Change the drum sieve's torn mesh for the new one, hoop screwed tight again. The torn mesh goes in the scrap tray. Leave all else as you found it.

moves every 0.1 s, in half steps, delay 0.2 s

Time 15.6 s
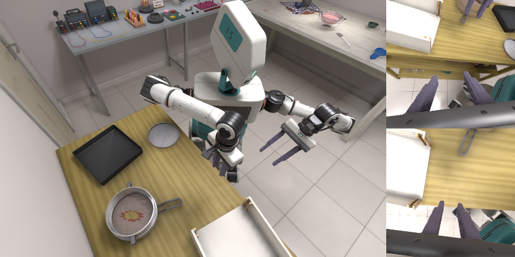C552 R528671333500600500456500590032e470612381 L578678352442579480436471571064e672669386

R449508467498560500500 L397514460488514500500
R451508469498560502500 L397514460488514500500
R451508469500560500500e494498504 L397514460488514500500
R451508467500560500500e490508498 L397512460488512502500
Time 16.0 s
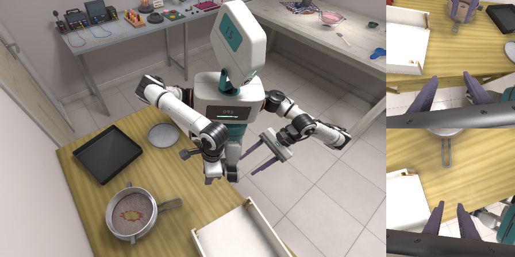C552 R515673325500600500508500600032e467612382 L552682342440578481445478581064e655670368

R449508467500560500500e484516490 L397514460490512502500
R449508467500560500500e484516490 L399514460488514502500
R449508467500560502500e484520486 L399514460488514500500
R451508469500560502500 L397514460488512500500
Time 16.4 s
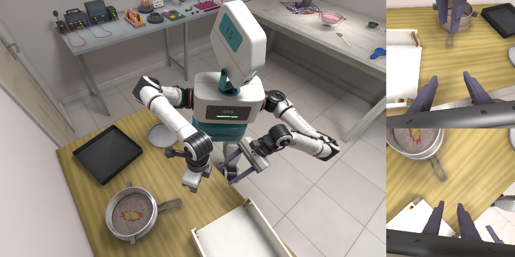C552 R505674319501600500547499588032e464615381 L532685334439577482453483587064e636670357

R449510467500560500500 L397514458488512502500
R449508467498560500500e488520488 L399514458488514502500
R451508469498560502500e490522486 L399516458488514500500
R449510469500560502500 L401522460488512500500
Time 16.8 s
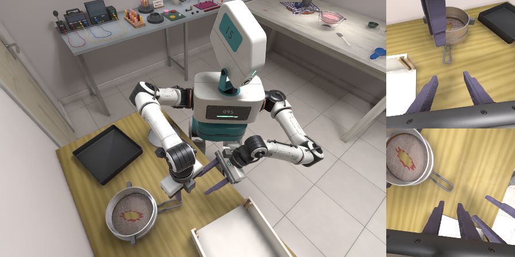C552 R493676310501600500585499553032e461619378 L507689324436575482464492593064e616669352

R449508467500560500500e498522482 L409530464488510502500e422502502
R451508467500560500500e498524482 L437540471490506502500
R451510467500562500500 L468542483494504502500
R451508467498560502500 L490528492
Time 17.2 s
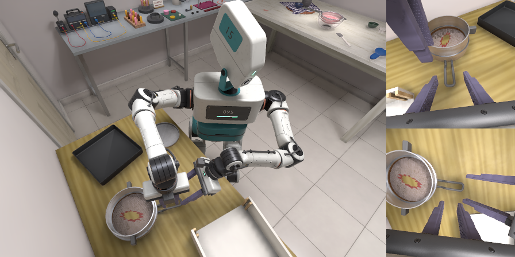C552 R482678303501600501600499509032e461624374 L488695317435574482472499596064e599670352

R451510467500560502500e512532476 L498510496
R449516467500560502500
R451528469500556502500
R468538479498540500500 L500500500
